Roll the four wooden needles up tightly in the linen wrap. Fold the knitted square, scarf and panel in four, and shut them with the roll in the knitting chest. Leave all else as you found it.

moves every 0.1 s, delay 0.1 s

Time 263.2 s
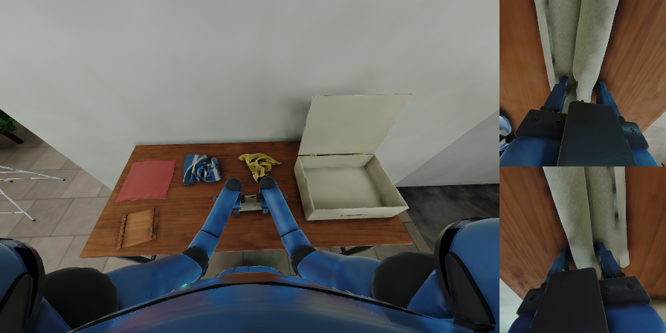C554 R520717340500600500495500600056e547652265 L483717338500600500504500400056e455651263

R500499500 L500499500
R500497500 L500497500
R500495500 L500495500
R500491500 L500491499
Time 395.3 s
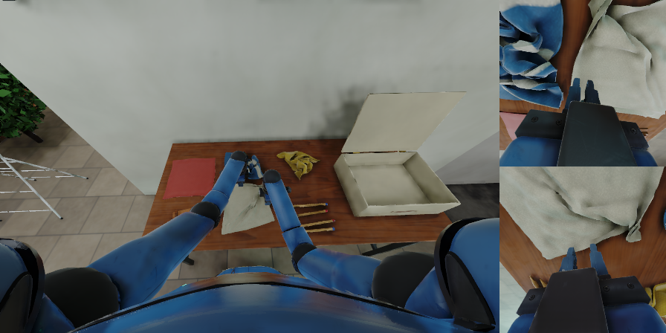C554 R523711343500600500488499599028e547651267 L488711370500600500504500400013e465631297

R499515499 L501514500
R500510500 L500510500
R500507500 L500507500
R500505500 L500505500
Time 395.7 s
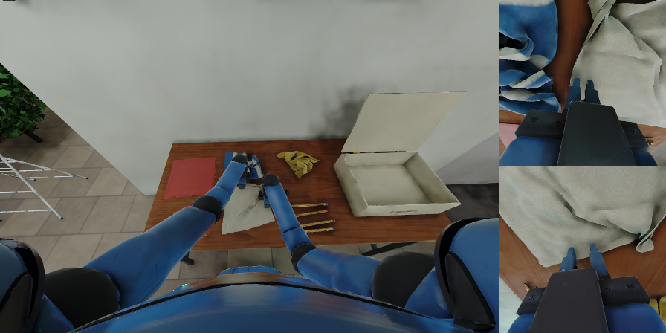C554 R523717343500600500487500599028e547651267 L489716370500600500504500400013e466629299

R500503500 L500504500
R500502500
hold
L500500500500500500497
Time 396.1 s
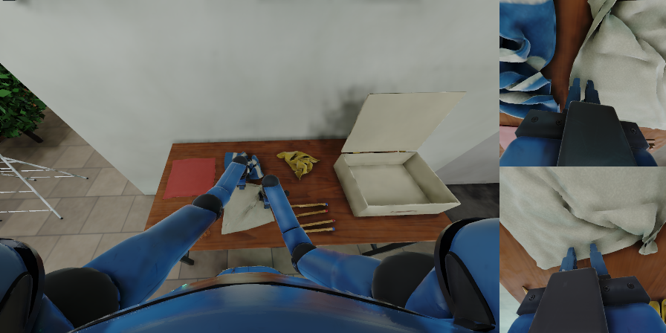C554 R523718343499600500487500599028e547651267 L489717370500600500504500400013e466628300

hold
hold
L500500500500500500509
hold
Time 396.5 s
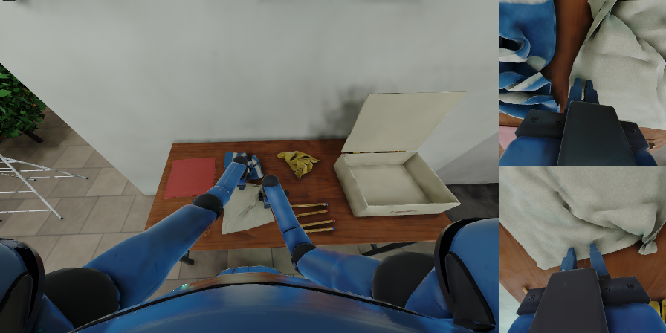C554 R523718343499600500487499599028e547651267 L489718370500600500504500400010e466628300

L500499500
hold
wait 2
L500500500
R500501500 L500501500
